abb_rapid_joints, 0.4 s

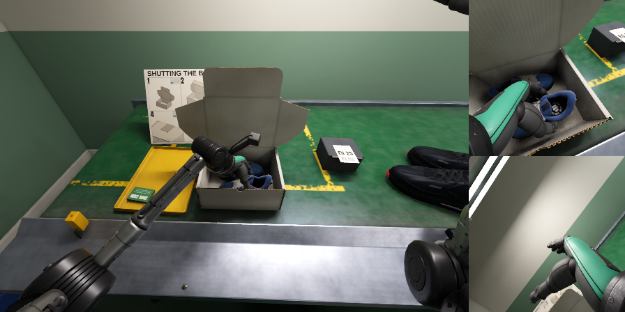R joints 47 20 7 138 30 -76 99, 486 -195 554, 63 77 13, 76 -64 11, 96, tips 15 -12 123, 21 106 124, 4 106 125, -13 107 122, -28 104 102. L joints 39 14 -39 95 32 -78 54, 523 -32 53, -22 -46 -86, -97 1 24, 52, tips 16 -16 124, 21 -81 125, 5 -84 126, -12 -85 121, -27 -90 109. Torso joints 253. Base. Head 2 35. Camera 139 3 513, 75 3 -66, 3 -100 0
T_ROB_R: MoveAbsJ [46.6,19.6,7.1,137.5,29.5,-75.6,98.5], vmax, fine, tool0;
T_ROB_R: g_MoveTo 96.0;
T_ROB_R: Set_thumb [15.0,-12.0,123.1];
T_ROB_R: Set_index [21.1,105.6,124.2];
T_ROB_R: Set_middle [4.0,106.2,125.3];
T_ROB_R: Set_ring [-12.5,106.7,121.6];
T_ROB_R: Set_little [-28.1,104.4,102.2];
T_ROB_L: MoveAbsJ [39.5,13.7,-38.7,94.7,32.3,-77.7,54.1], vmax, fine, tool0;
T_ROB_L: g_MoveTo 51.8;
T_ROB_L: Set_thumb [15.6,-15.7,124.2];
T_ROB_L: Set_index [21.2,-81.5,125.4];
T_ROB_L: Set_middle [4.8,-83.5,125.6];
T_ROB_L: Set_ring [-12.3,-85.5,121.5];
T_ROB_L: Set_little [-27.5,-89.9,108.9];
Set_torso [253.0];
Set_base [0.0,0.0,0.0];
Set_head [2.0,35.0];

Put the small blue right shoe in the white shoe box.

T_ROB_R: MoveAbsJ [46.5,19.6,7.1,137.5,29.5,-75.6,98.5], vmax, fine, tool0;
T_ROB_L: MoveAbsJ [45.1,13.4,-37.1,98.0,35.7,-85.6,56.5], vmax, fine, tool0;
T_ROB_L: g_MoveTo 81.1;
T_ROB_L: Set_thumb [15.4,3.1,124.2];
T_ROB_L: Set_index [21.2,-93.4,125.4];
T_ROB_L: Set_middle [4.8,-96.7,124.8];
T_ROB_L: Set_ring [-12.3,-97.8,121.6];
T_ROB_L: Set_little [-27.5,-100.0,104.5];
Set_base [-0.1,0.0,0.0];
